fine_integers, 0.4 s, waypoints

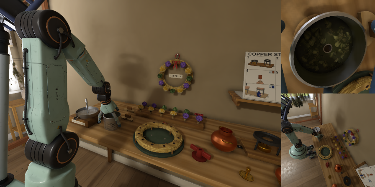R 366 8 59, 40 1 -92, 48 -85 20, 142, tips 0 -82 147, 71 41 147, -71 41 147. Base. Camera -290 -394 456, 91 29 -28, 32 -95 3
36648,805,5853,28661,8037,6053,14210,0,-8189,14665,7075,4081,14672,-7083,4082,14669,0,0,0

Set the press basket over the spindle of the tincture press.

36630,831,5054,28642,8040,6100,13205,0,-7435,14681,6345,3677,14697,-6302,3677,14695,-11,-15,0
